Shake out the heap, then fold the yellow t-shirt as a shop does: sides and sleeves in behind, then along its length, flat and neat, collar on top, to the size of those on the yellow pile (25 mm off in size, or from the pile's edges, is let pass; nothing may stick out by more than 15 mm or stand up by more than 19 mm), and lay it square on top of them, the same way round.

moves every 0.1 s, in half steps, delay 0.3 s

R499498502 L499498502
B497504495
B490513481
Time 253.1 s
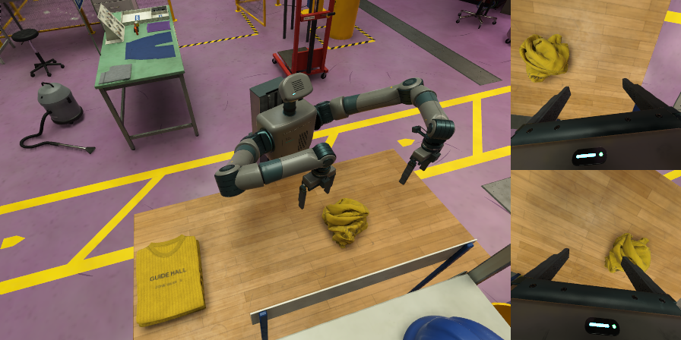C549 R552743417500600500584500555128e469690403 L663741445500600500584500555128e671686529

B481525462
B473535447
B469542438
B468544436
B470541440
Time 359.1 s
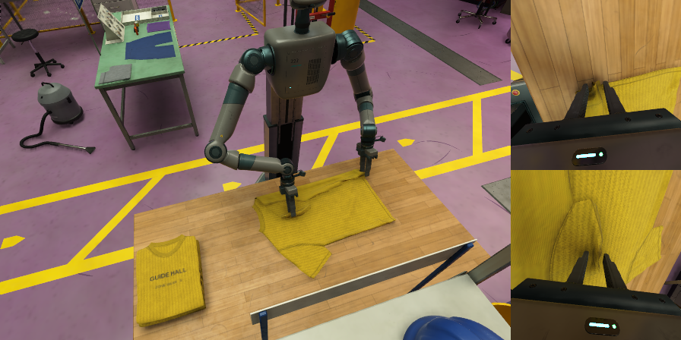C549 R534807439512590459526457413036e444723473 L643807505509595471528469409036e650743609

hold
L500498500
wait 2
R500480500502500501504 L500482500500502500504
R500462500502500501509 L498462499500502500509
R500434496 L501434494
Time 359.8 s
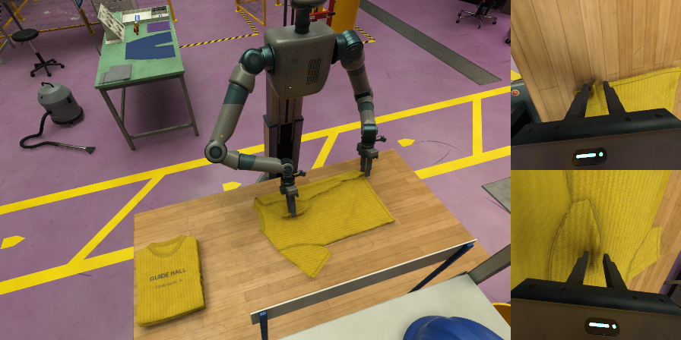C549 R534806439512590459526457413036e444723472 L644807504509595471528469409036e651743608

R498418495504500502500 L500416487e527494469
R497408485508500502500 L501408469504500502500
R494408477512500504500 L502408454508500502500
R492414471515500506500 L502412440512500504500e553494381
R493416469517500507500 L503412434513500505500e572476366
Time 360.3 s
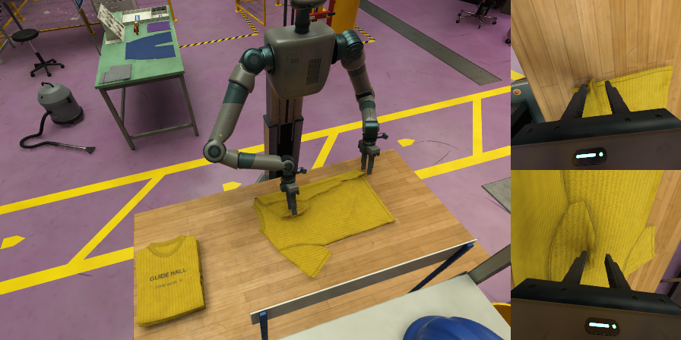C549 R534800438512591460527458413045e443720470 L644801503509595471527469409045e653743606

R496416469518500505500 L504414432514500503500e588456361
R496414469518500505500 L506414433513500505500e588446361
R495414470518500505500 L505414435513500505500e582436364
R493414469518500505500 L505412435513500505500e574430367
R493414469520500506500 L503412434512500504500e566424370
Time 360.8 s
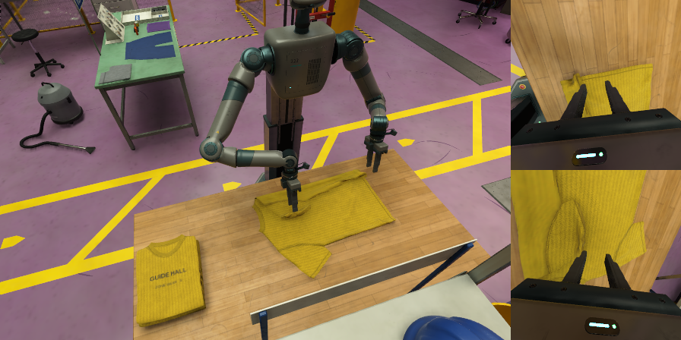C549 R533782433509595469528468410045e443710462 L644782492507597477528476407045e664740586

R493414469520498506500 L503412434512500504500e558418372
R493414469517498507500 L503414434512500504500e552414378
R493414469517500507500 L504412432513500505500e544410381
R493414469517500507500 L503412434513500505500e537406386
R493414469518500505500 L504412432513500505500e532402390
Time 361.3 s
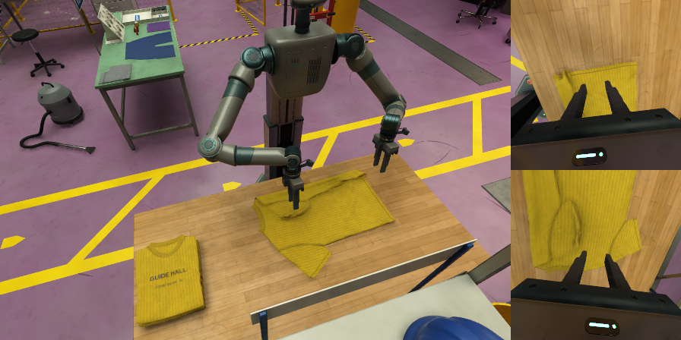C549 R533767427506598480528479407045e445699455 L645767480505599484528484406045e678727560

R493414469518500505500 L503412434512500504500e527398397
R492414471518500505500 L503414434512500504500e519398402
R495426475515500506500 L503424443509500505500e515406420
R496440482512500504500 L501438455507500504500e510420438
R497462489 L500460473505500503500e507446461
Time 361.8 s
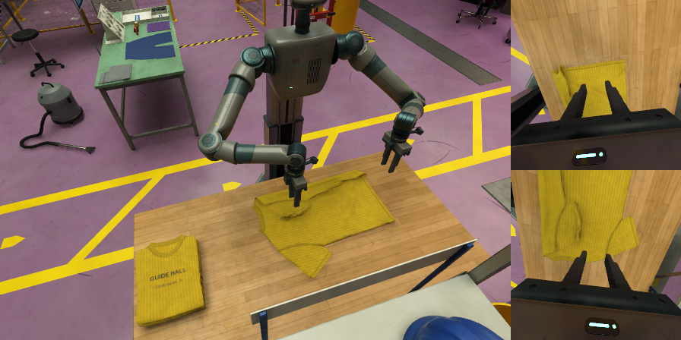C549 R531749420502600492530492405045e448690449 L646750465502600494529494404045e686709538

R497478496504500502500
hold
hold
hold
hold
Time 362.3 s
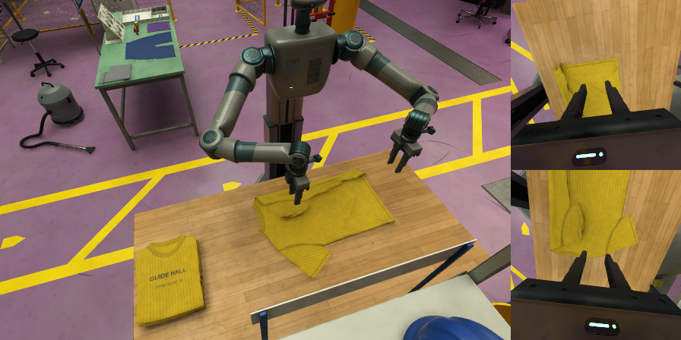C549 R531739416500600500530500405045e452683445 L646739457500600500529500404045e688695527

R500512509500500500460 L499512511500500500460e506494505
R497528519500500500460 L496528521500500500460e514490516
R497550532500500500472 L495550536500500500462e517500532
R496566543 L492566545
R497580550 L492578554
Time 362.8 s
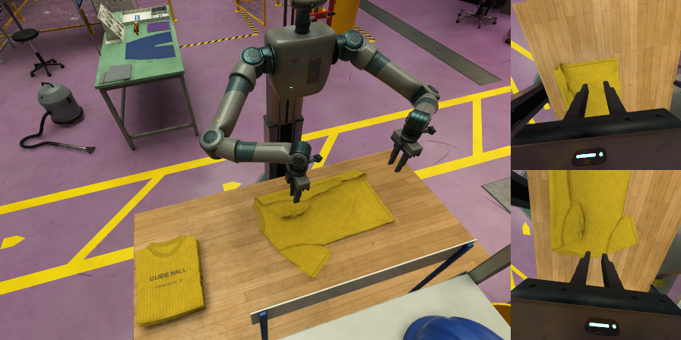C549 R531739416500600501530501405012e452683445 L646739457500600500529500404022e688694527

R496584552 L491584556
R496588555 L492586559
R495588554 L492586559
R495588554 L492586559
R495586554 L492586559
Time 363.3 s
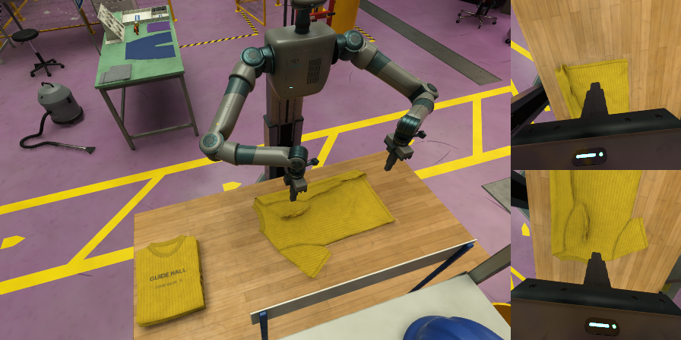C549 R530753424500600500530501404000e450690448 L645753465500600500529500404000e691697535

R496586555 L490586558e496542552
R495586554498500499500 L490586558
R495586554 L490586558
R495586554 L492586559
R495586554 L490586558
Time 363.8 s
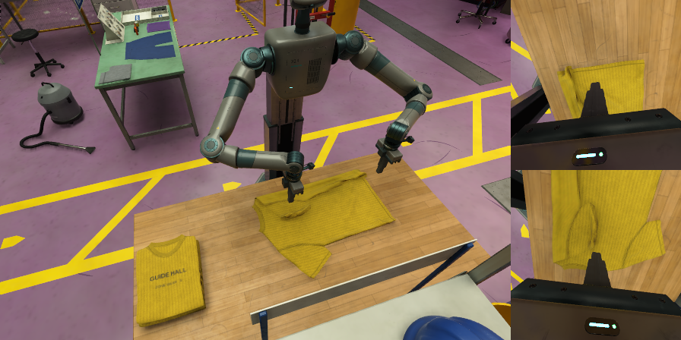C549 R530770434500600500530501404000e447699454 L644770476500600500529500404000e692704546

R496588555 L490586558500498500500
R496588552 L491588556
R497588548 L492588554
R497590541 L494592546
R498588530 L495592536
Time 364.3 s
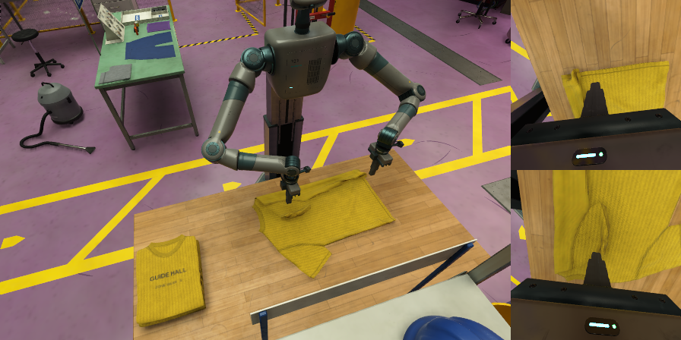C549 R529787444500600500530500404000e446708460 L642787487500600500529500404000e691710556

R498578521 L496584525
R497562514 L497568519e486520509
R498540508 L498542512
hold
L498506504
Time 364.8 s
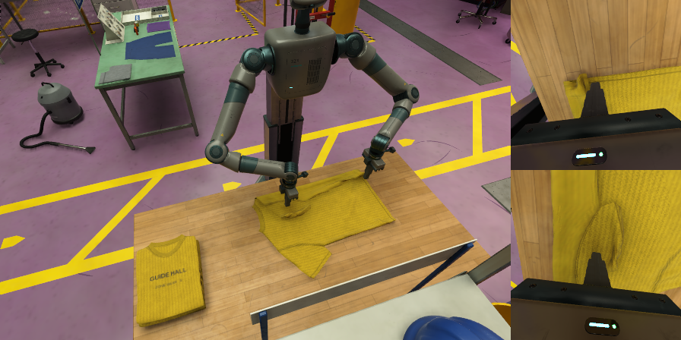C549 R528804451500600500530500404000e447716465 L641805495500600500530500405000e688716563

hold
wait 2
L498498504
L496500507
L496500512
L494502515
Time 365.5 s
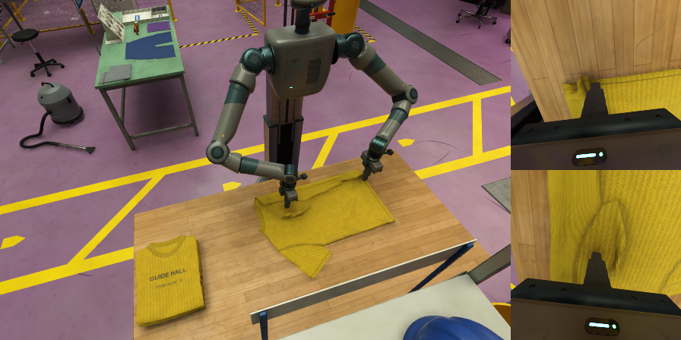C549 R528808451500600500530500404000e448719467 L641809496500600500530500404000e687718563

L494502520
L493502521
L493502521
L494502520
L495502518
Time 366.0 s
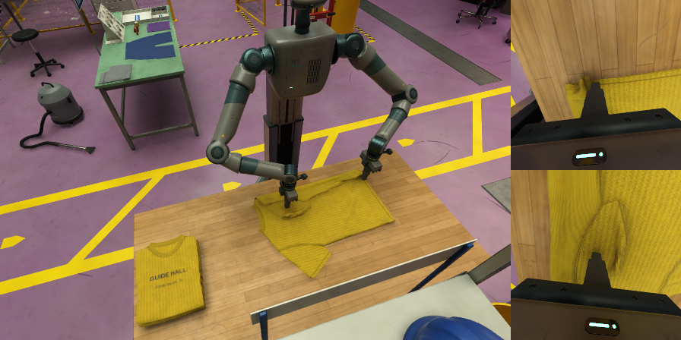C549 R528808451500600500530500404000e448719467 L640810498500600500530500404000e687718564

L495500513
L495500509
hold
hold
hold
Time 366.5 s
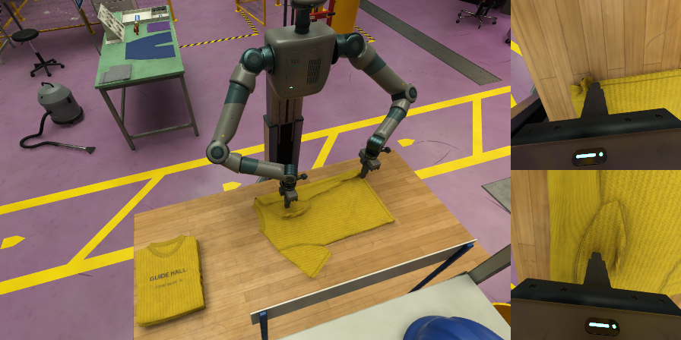C549 R528808451500600500530500404000e448719467 L640810501500600500530500404000e687718567

hold
hold
hold
L498496504
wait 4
L499500502
L499502502498502499500
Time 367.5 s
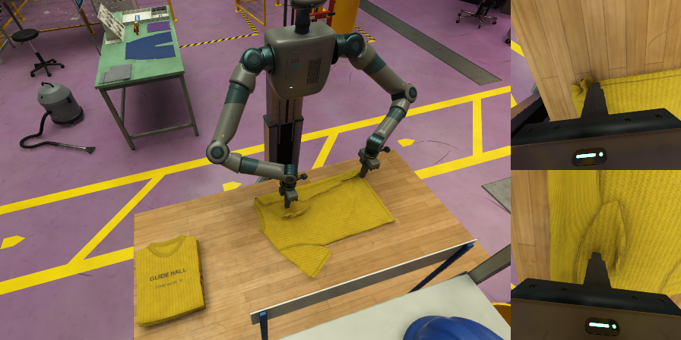C549 R528808451500600500530500404000e448719467 L639810502500600500530500404000e687718567

L499504502
L499504502
L500506500500500500500
L500508500
L499508502
L499508502
L499498502
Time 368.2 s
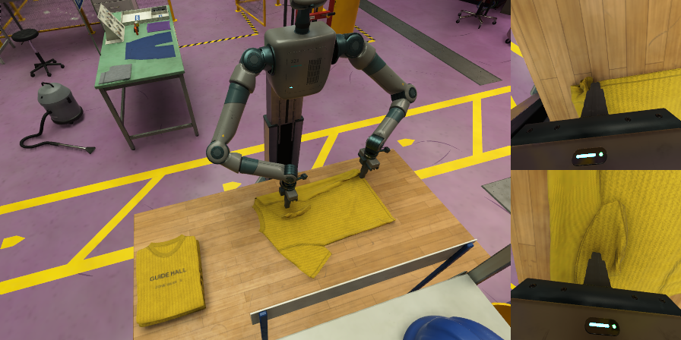C549 R528808451500600500530500404000e448719467 L639811502500600500529500404000e687718567

hold
hold
hold
hold
hold
R500500496 L500500500
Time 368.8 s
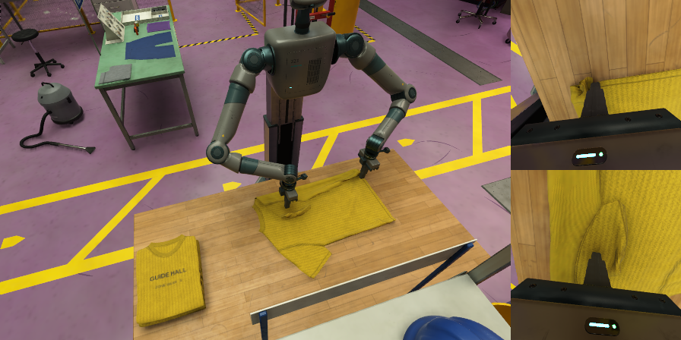C549 R528808451500600500530500404000e448719467 L639811502500600500529500404000e687718567

R503502490
R505504482 L500498496
R508506477 L501498494
R508506472 L501498494
R509506469 L501500494
R508504468 L502500492
R509502466 L501498489
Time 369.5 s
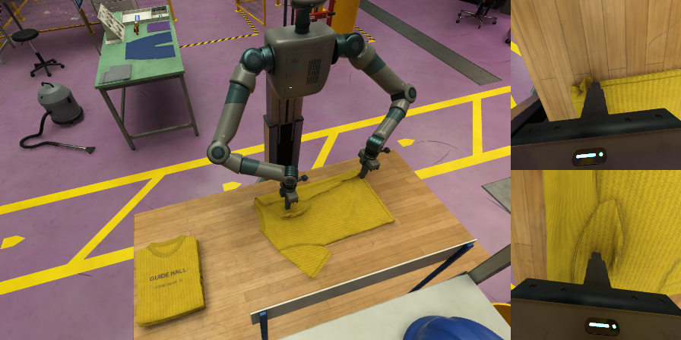C549 R529809449500600500530500404000e449719466 L639811501500600500529500404000e687718567

R510500467 L502498488
R510500467 L500498487
R509500469 L500500487
R508498468 L500500487
R509498466 L503500486
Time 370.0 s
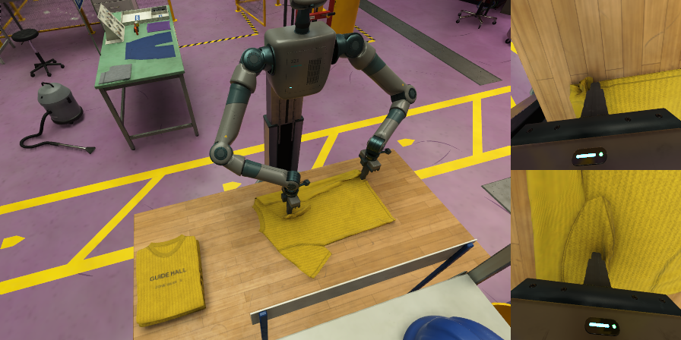C549 R531810442500600500530500404000e452718464 L640811499500600500529500404000e687718566

R509498466 L503498486
R510498467 L502498488
R509500469 L502498488
R510498467 L499500488
R509498466 L500498487
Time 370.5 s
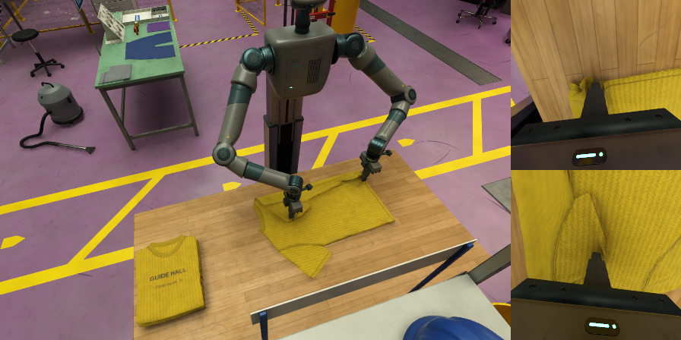C549 R533810436500600500530500404000e456718462 L640811496500600500529500404000e686719564

R509498466 L500498487
R509498469 L500498487
R508498472 L501500489
R507498479 L499498493
hold
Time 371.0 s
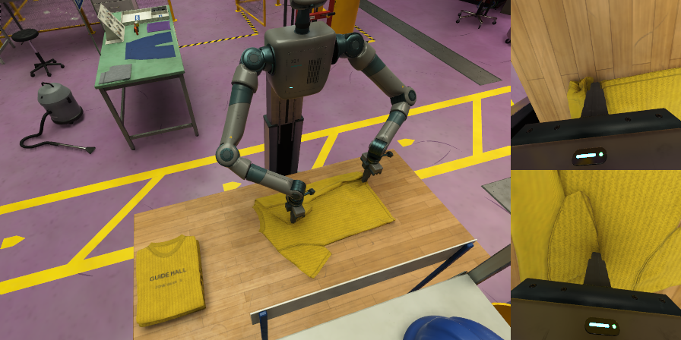C549 R535810430500600500530500404000e460717460 L641811494500600500529500404000e685719562

R501498494 L498498499
hold
hold
hold
hold
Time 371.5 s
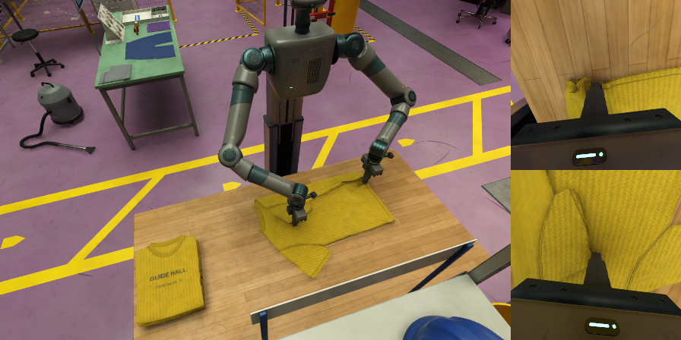C549 R536810425500600500530500404000e463716459 L641811492500600500529500404000e685720561

hold
R499494502
R500486500
R500478500501496498500 L497500505
R500472500501488498500 L497500510
R499468502500476500500 L496500516
R498468504500466500500 L496498521
R497468505500460500500 L497498523
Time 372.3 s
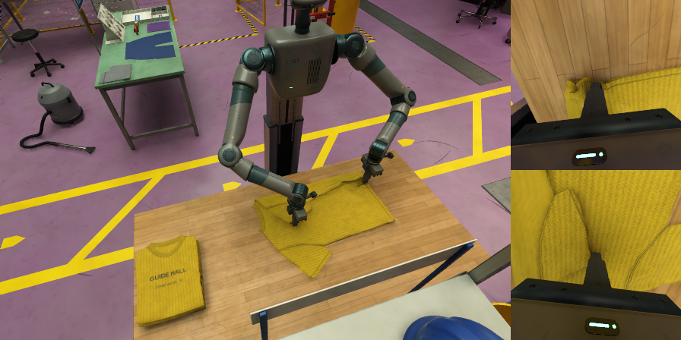C549 R536809425500600500530500404000e462716458 L641811492500600500529500404000e685720561

R496470507500458500530 L496498525
R497472510500456500500 L495500522
R496476512500456500500 L494500520
R497480514500454500500 L496500516
R495482513500454500500 L497498514
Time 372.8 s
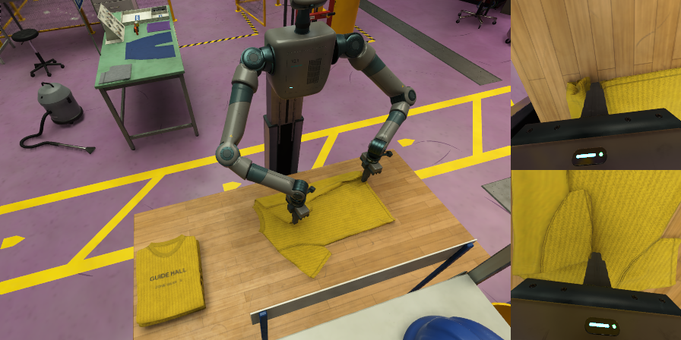C549 R536804425500600500546500411000e460712456 L641811495500600500529500404000e686719563

R496484516500454500500 L498498512
R496484516500456500500 L498498512
R496484516502456501500 L498498512
R498484517500456500510 L497498514
R496486516500456500500 L496496512
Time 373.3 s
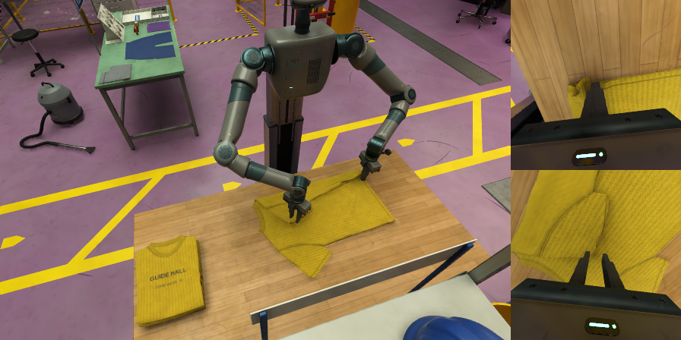C549 R536799427500600500573500432030e458708454 L640812498500600500529500404000e686719566

R496488516500456500500 L496494512
R496490516500454500500 L496488507
R497494514500454500500 L497482505
R498498517502454501500 L499478502
R498498517502456501500 L499476502
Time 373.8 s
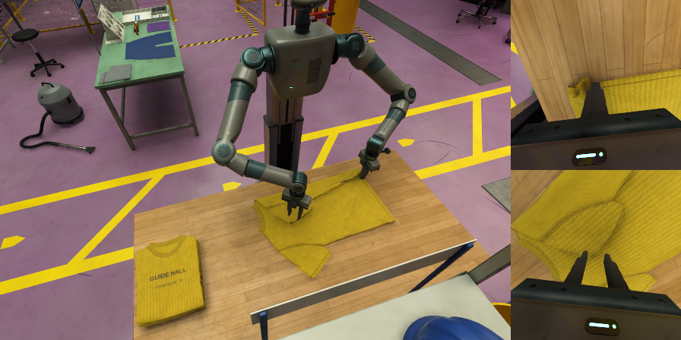C549 R535797430500600500590500456040e457705453 L640811500500600500529500404000e687719567

R497498514500456500500 L499474502
R497498514500456500500 L499474502e509486491
R497498514500456500500 L499474502
R498498517500456500500 L499474502
R498498517500454500500 L500476500
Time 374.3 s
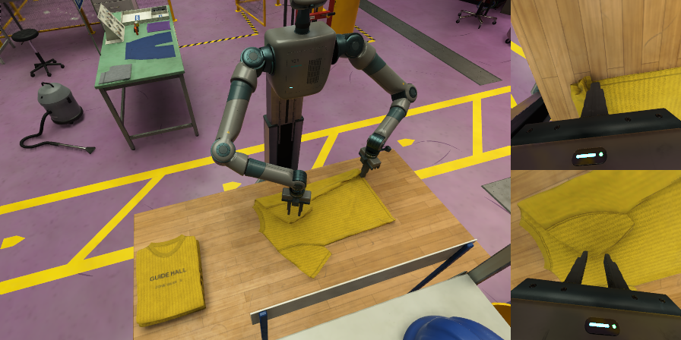C549 R535796433500600500599500485040e457703452 L639808501500600500529500404000e688717567

R496498516500456500500 L499476502
R497498514500462500500 L497478501
R497498510500470500500 L497482501
R499498506500480500500
hold
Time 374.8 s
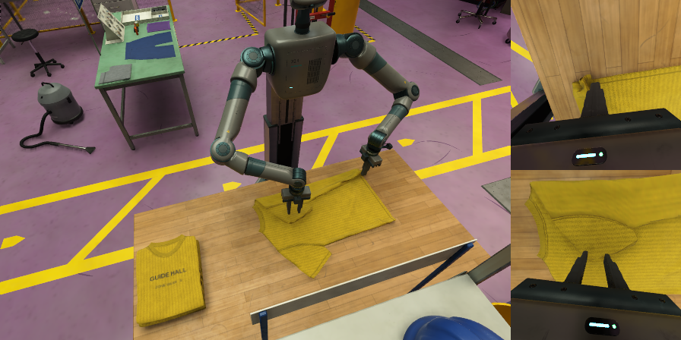C549 R535796435500600500599500512040e456701451 L640804501500600500529500404000e689715567

hold
hold
hold
R494500512500500500496 L499498506500498500540
R491500522 L498498508500498500540
